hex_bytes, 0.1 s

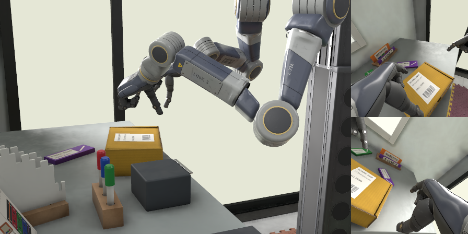R -75 288 1365, -34 94 -2, -94 -34 -4, 58, tips 15 -3 124, 15 97 125, 6 44 74, -10 40 66, -21 39 60. L -97 267 1141, 12 89 43, 94 3 -33, 70, tips 15 11 123, 15 -104 124, 6 -44 74, -10 -40 66, -21 -39 59. Base. Camera 444, 0 25 97, 100 0 0

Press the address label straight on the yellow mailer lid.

80080080080080080065B8008008008008008008008008008008008008008008007F182E79080080080046E800800800800800800800800800800800800800800800800800800
